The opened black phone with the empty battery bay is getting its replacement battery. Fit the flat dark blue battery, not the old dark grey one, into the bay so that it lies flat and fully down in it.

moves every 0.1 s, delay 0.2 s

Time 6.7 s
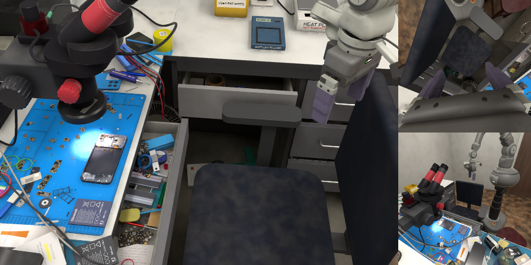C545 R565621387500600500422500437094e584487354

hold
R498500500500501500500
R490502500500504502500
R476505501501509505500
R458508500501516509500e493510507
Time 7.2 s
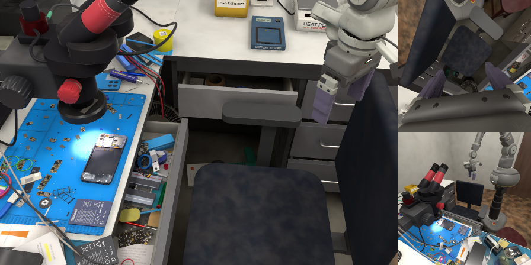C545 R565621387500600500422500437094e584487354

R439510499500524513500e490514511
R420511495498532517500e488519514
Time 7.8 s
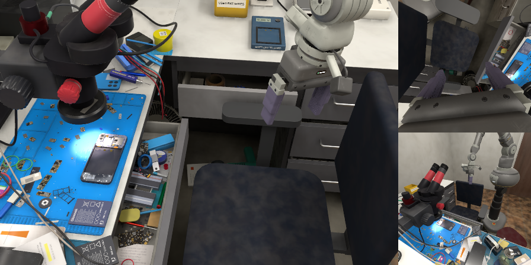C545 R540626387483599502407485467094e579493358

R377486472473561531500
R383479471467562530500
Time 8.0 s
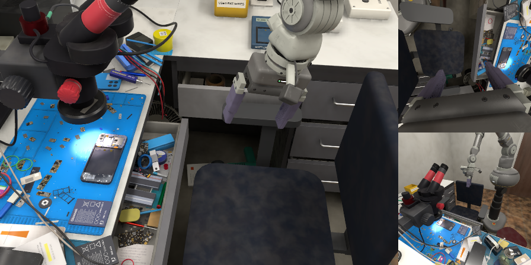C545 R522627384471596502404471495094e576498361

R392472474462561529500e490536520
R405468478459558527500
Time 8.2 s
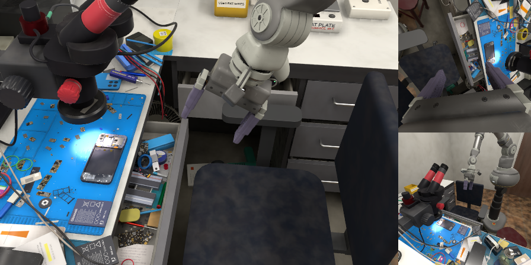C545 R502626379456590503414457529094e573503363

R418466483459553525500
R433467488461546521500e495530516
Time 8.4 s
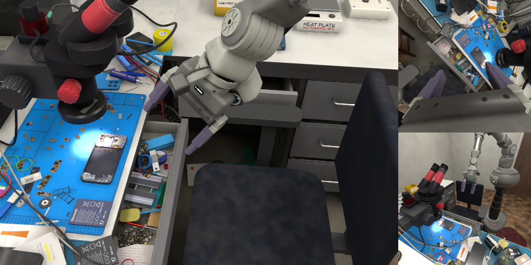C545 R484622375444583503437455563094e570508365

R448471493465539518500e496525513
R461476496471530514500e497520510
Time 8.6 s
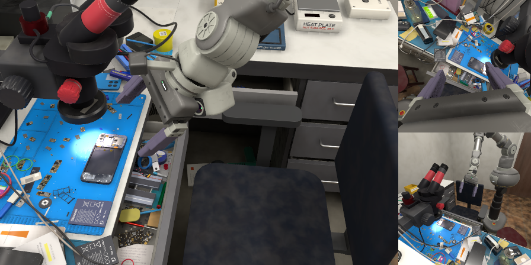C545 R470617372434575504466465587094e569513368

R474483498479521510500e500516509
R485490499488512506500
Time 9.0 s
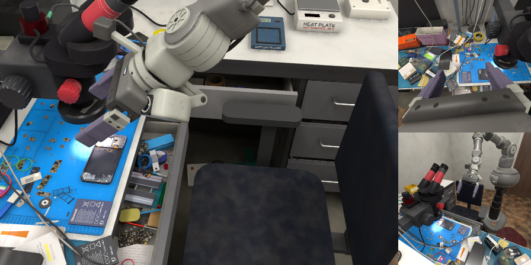C545 R456609370425566507505495600094e567519370

hold
R500499500
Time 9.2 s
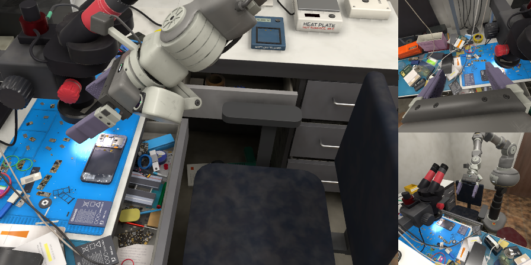C545 R455609370424564508510499600094e567520371

hold
hold
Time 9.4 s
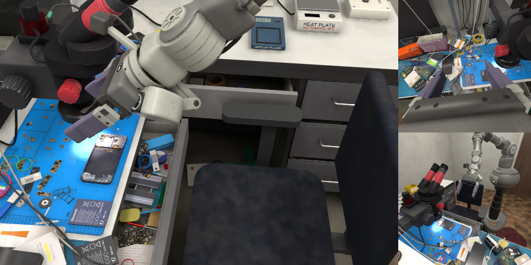C545 R454608370424564508510500599094e567521371

R500501500
R501505500e500506500
R501511500e500511500
R501517500e500518500
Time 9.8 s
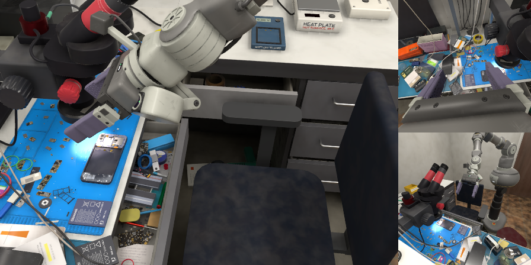C545 R454608370423564508510500599094e567521371

R500523500e500524500
R500529500e500530501
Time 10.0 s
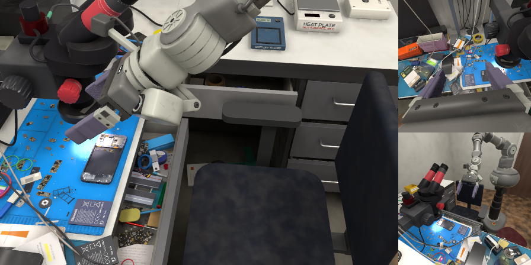C545 R454610370424564508510500600094e567522371

R500535500e500535503
R500533500e500534502
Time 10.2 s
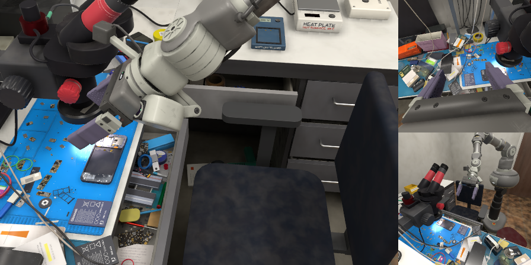C545 R454613370424564508510500600094e567526371

R500532500e500533502
R500529500e500530501
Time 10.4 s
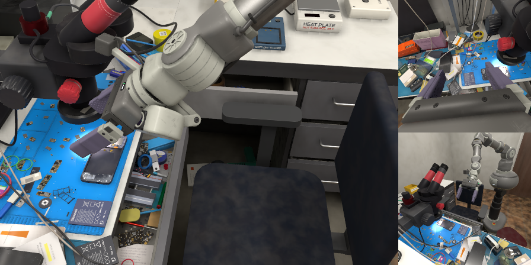C545 R454618370424564508510500600094e567531372

R500528499e500528500
R500528499e500528500
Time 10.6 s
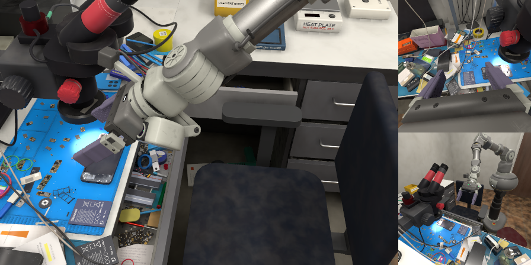C545 R454624370424564508510500600094e567536372

R500527499e500527500
R500526500e500527500
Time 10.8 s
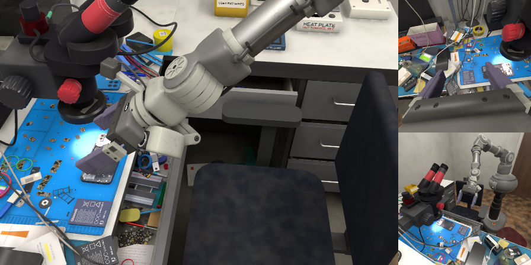C545 R454628370424564508510500599094e567541372

R500525500e500526500
R501525500e500526500
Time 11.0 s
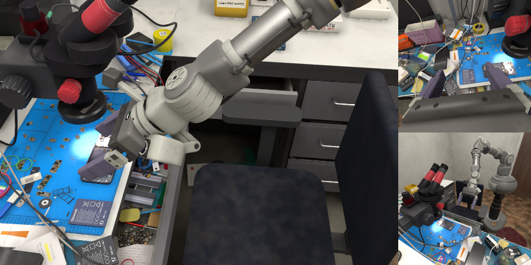C545 R454633370424564508510500599094e567545372

R501525500e500526500
R501527500e500527500
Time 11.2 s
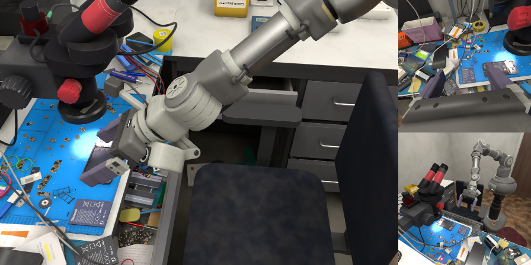C545 R454637370424564508510500600094e567550372

R500526500e500527499
R500529500e500529500
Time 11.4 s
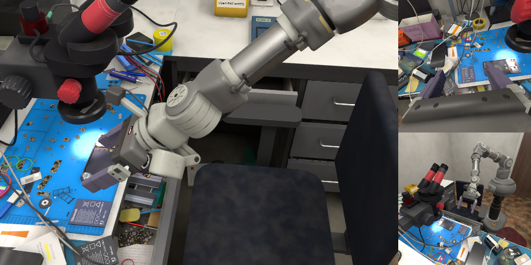C545 R454641370423564508510500599094e567554372

R500528500e500529500
R500528500e500528500
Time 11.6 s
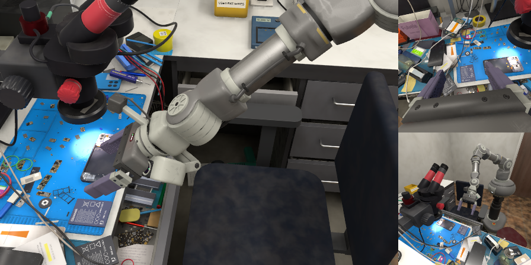C545 R454645370424564508510500599094e567558372

R500527500e500528500
R500527499e500527499
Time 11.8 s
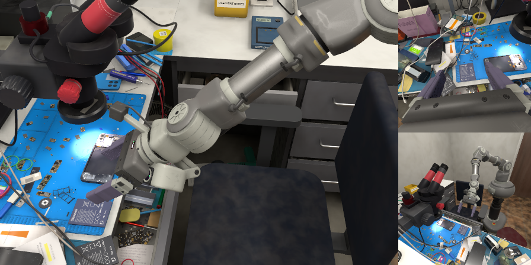C545 R454650370424564508510500600094e567563372

R500528499e500528499
R500528500e500528499
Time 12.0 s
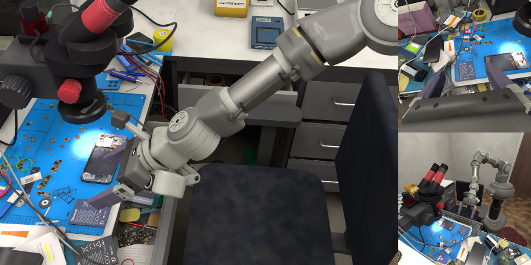C545 R454654370423564508510500600094e567567372

R500526500e500526499
R500521500e501522498
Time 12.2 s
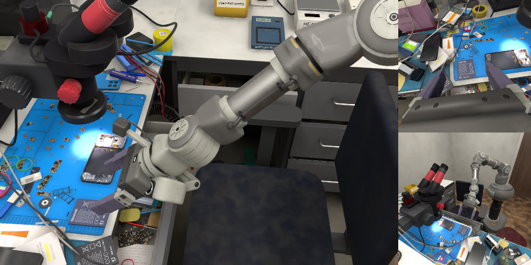C545 R454659370423564508510500600094e567571372

R501515500e501516498
Re501508498
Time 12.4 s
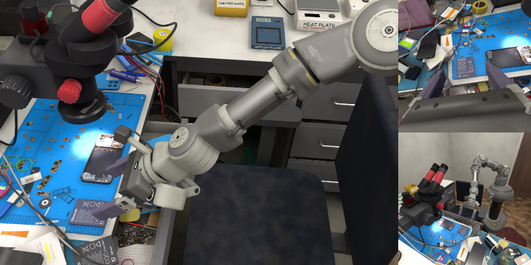C545 R454663370424564508510500600094e567576372

hold
hold
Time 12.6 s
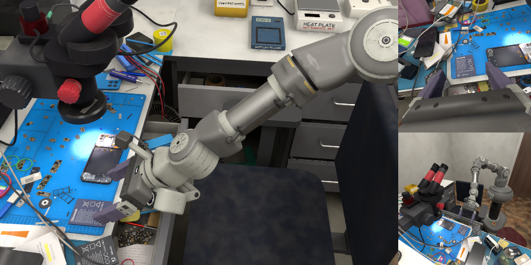C545 R454666370423564508510500599094e567579371

hold
hold
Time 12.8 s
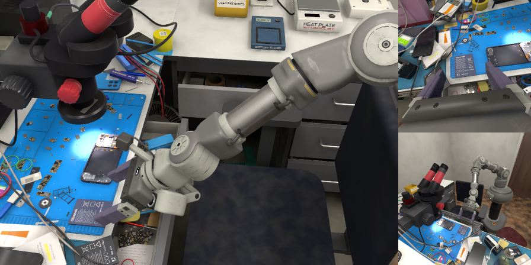C545 R454667370423564508510500600094e568579371

R493509499500500500493
R487517499499500500488
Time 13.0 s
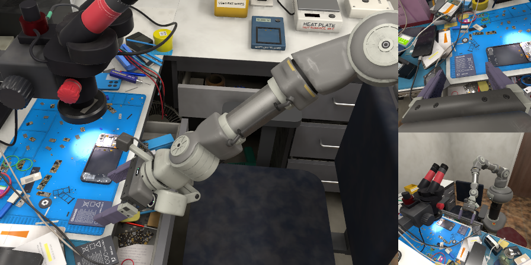C545 R454667370423564508510500600094e568579371

R484525498
R485526498
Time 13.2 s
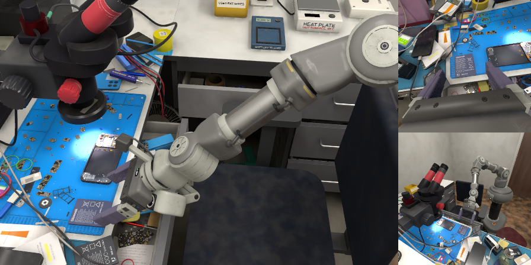C545 R454668370423564508510500600094e567580371

R490522499
R494517500
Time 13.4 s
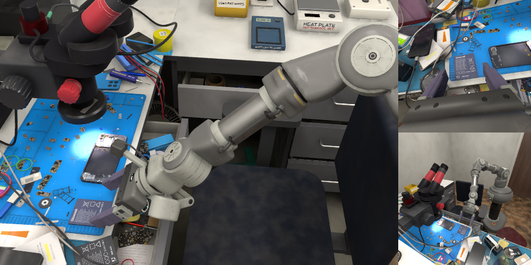C545 R451672369424564507510501600082e564583371

R498510500
hold
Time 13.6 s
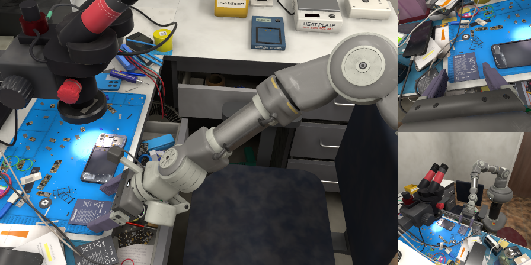C545 R449676369424564507510501600082e562587370

hold
R500501499500500500460
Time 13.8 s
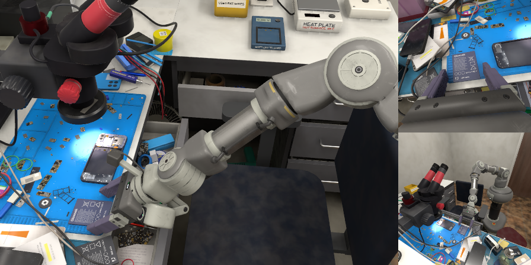C545 R449677369424564507510501600082e562590371

R500501499500500500460
R500501499500500500460
hold
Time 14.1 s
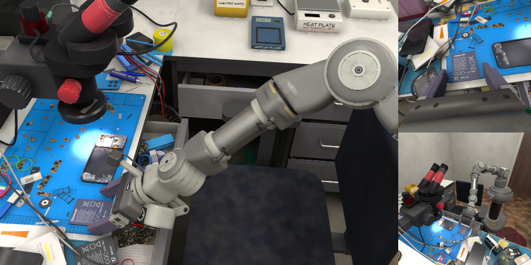C545 R449678369423564507510500600082e562590371

hold
R500501500500500500460
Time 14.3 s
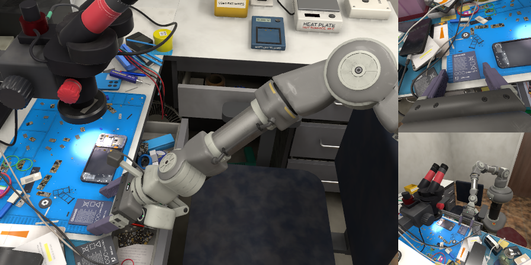C545 R449678369423564508510500600082e562590371

R500501500500500500490
R500501500499500500490
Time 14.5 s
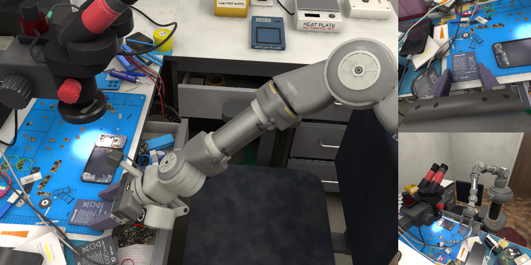C545 R449678369423564508510500600063e562590371

R500501500499500500490
hold
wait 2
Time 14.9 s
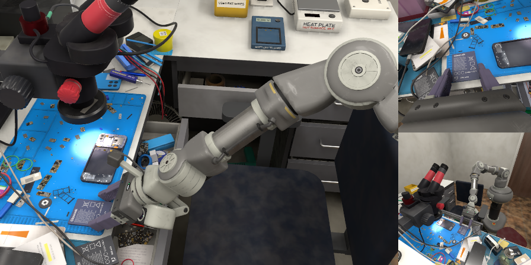C545 R449678369423564507510500600062e562590371

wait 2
R501497499500504500500
R501493499500510500500
R502491498500518500500
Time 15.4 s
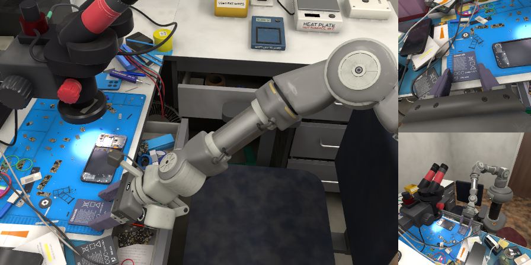C545 R449677369423564507510500600062e562591371

R502492497500525500500
R503495496500530500500
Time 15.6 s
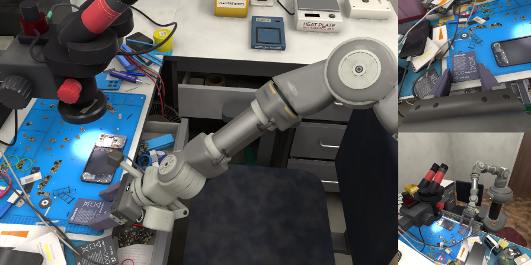C545 R449677369424564512516501599062e562590371

R503496497500532500500
R503498496501533500500
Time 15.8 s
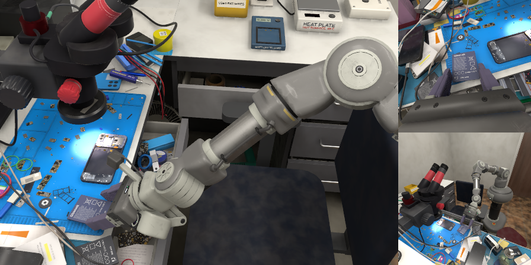C545 R449676369426564522529501596062e561589369

R504500497501534499500
R504502496501533499500
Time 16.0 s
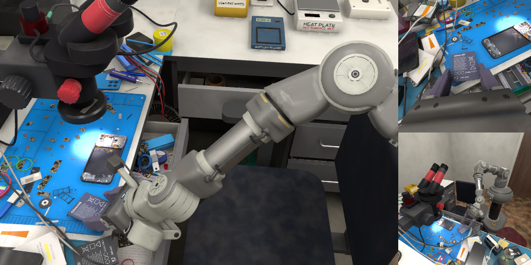C545 R450675368431564534545501589062e558588366

R504503497500531500500
R503505497500525500500
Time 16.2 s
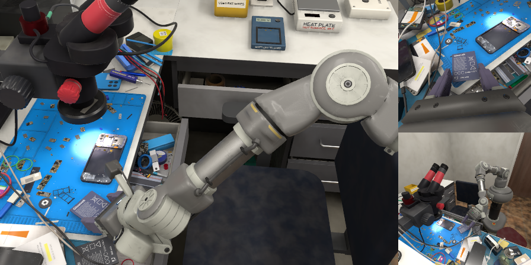C545 R450675368439564546561501580062e554589362

R502508498500517500513
R501506499501510500500
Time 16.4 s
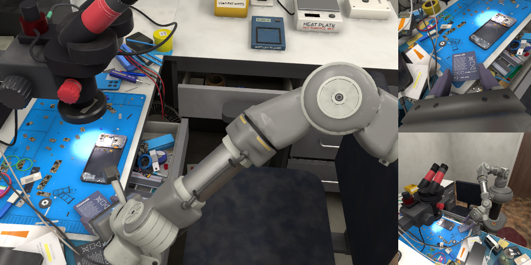C545 R451676367447564556573501568062e550591357

R501504499
hold
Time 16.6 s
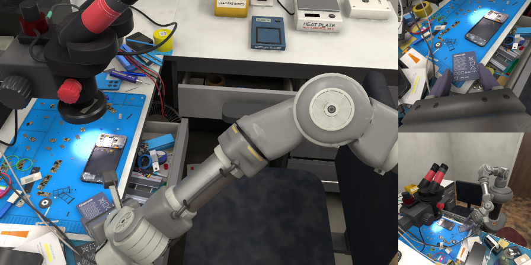C545 R451677367453564560579501561062e547593354

hold
hold
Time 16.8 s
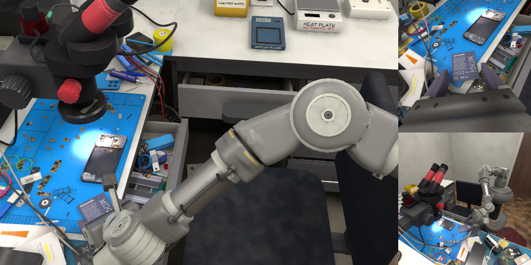C545 R451678367454564562580500559075e546595353

R500499500
R500494501500498500500
R500488501500494500507
R501486503500486500500
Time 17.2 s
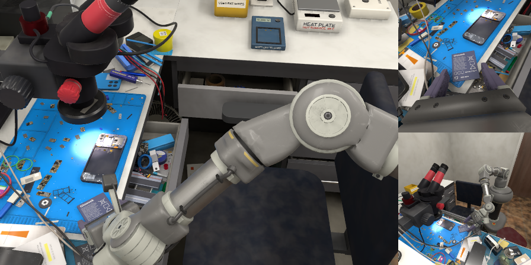C545 R451678367454564562581500559075e546595353

R501490504501477501514
R502494505501469501500
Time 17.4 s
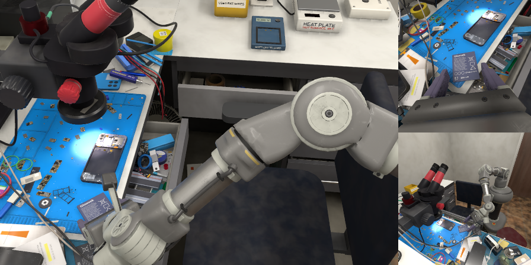C545 R451676367453564561579500561075e546593353

R503497505501464501509
R504498504501461502500
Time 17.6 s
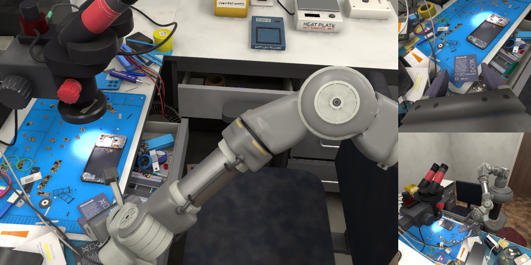C545 R451674368447563556573500568084e549590356

R504499504500460502500
R503500504500459502500
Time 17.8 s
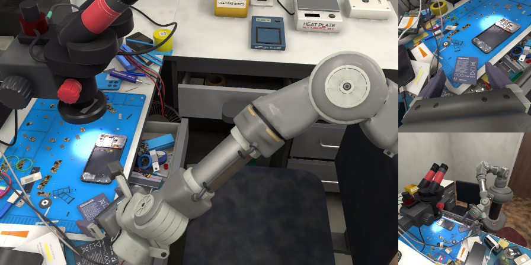C545 R451674369437562546559500581093e554588361

R502500504500458502500
R501500505500458502500
